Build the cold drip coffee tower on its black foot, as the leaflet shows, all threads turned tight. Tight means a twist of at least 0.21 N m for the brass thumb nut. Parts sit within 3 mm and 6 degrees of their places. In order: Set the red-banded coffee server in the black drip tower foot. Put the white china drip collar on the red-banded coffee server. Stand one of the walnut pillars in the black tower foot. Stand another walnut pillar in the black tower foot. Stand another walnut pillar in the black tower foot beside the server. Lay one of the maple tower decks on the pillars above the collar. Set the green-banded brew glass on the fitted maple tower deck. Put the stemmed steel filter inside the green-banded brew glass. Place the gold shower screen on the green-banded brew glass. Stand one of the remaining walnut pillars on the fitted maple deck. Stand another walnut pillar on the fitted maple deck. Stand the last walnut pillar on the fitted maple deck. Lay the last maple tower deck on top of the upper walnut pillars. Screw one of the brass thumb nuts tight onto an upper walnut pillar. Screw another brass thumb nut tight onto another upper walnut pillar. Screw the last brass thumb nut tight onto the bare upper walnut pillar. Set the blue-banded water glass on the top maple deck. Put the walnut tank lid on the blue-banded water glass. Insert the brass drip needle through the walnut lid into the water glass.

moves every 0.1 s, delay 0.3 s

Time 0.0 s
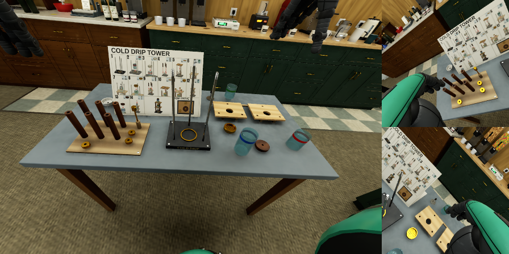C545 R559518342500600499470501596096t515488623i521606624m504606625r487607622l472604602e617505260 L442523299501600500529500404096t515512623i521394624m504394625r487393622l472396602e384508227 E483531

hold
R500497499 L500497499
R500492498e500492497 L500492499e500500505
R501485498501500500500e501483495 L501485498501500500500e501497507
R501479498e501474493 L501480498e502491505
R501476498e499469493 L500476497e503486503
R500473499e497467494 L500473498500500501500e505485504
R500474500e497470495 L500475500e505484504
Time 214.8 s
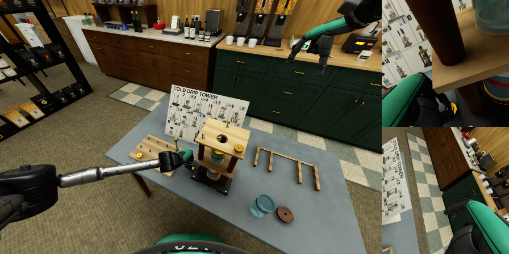C547 R590548364512599503467501594096t515491624i524602626m506602626r490540566l479539560e617536269 L500657334524597494472501404000t515463624i516443626m506457574r490460566l479461560e410581278 E500543

L493502492
L493502493
L492502493
L492501492i500502500
L492502492
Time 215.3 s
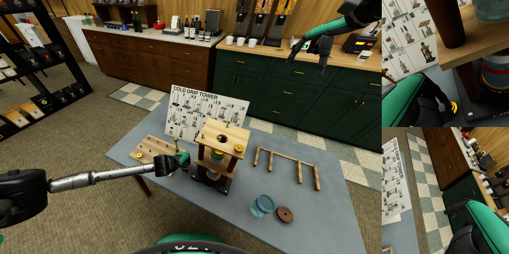C547 R590548364512599503467501594096t515491624i524602626m506602626r490540566l479539560e617536269 L497657330524597494472501404000t515463624i516443626m506457575r490460566l479461560e406580275 E500543

L492502493
L492502492i499502499
L492502492
L492501493
L492501493
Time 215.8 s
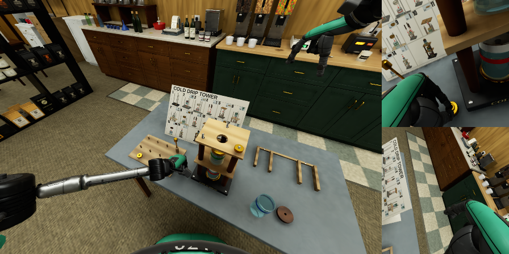C547 R590548364512599503467501594096t515491624i524602626m506602626r490540566l479539560e617536269 L493657327524597494472501404000t515463624i516443626m506457574r490460566l479461560e402580272 E500543

L493502493
L494502493
hold
Li499500500
hold
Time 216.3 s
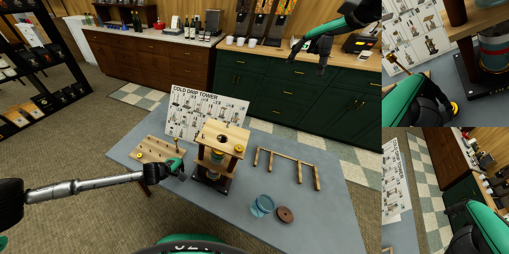C547 R590548364512599503467501594096t515491624i524602626m506602626r490540566l479539560e617536269 L489657323524597494472501404000t515463624i516444625m506457575r490460566l479461560e398579269 E500543

hold
L499488500t500504500i499495500
L499477500
L500471501
L501473500
L500483500500501500500
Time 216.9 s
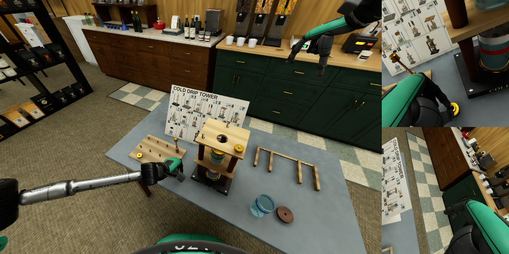C547 R590548364512599503467501594096t515491624i524602626m506602626r490540566l479539560e617536269 L488654323524597494472501404000t515464624i516442625m506457575r490460566l479461560e397578268 E500543

hold
hold
hold
L501501500499505497500t500506500i500494500
L501503500498511495500t500511500i500489500
L500504501497515494500t500514500i500486500
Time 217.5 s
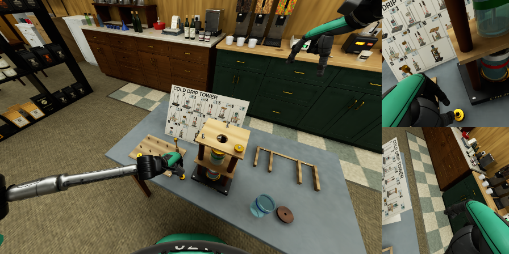C547 R590548364512599503467501594096t515491624i524602626m506602626r490540566l479539560e617536269 L488645323524597493471501404003t515467624i516440625m506457575r490460566l479461560e394574269 E500543

L500505502497516494500e499481514
L501504502496517493500e502477520
L502504501495517493500e508471527
L501503502496514495500e511469529
L499502503498510496500
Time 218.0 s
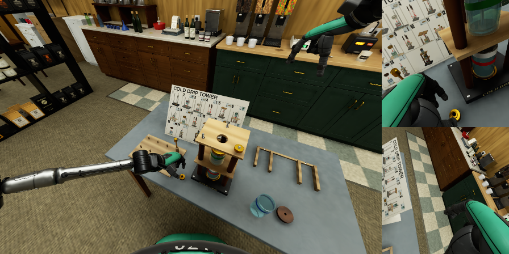C547 R590548364512599503467501594096t515491624i524602626m506602626r490540566l479539560e617536269 L489647323529594485453500412023t515480624i516427625m506457575r490460566l479461560e393569272 E500543

L499503502497508497500
L500502502497509497500
L501503500496513496500
L501504500495516495500
L502504501494518495500
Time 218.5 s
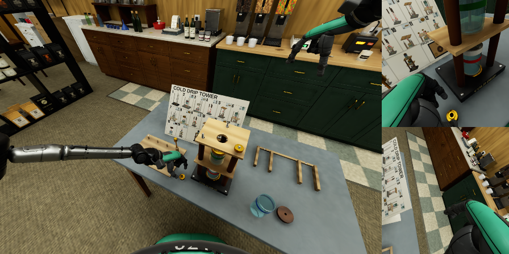C547 R590548364512599503467501594096t515491624i524602626m506602626r490540566l479539560e617536268 L489649324532590472434500425026t515482624i516425625m506457575r490460566l479461560e397557283 E500543

L502504502494517495500
L502504502495515496500
L502503501496512497500
L501501500498507499500
L500501499499502500500
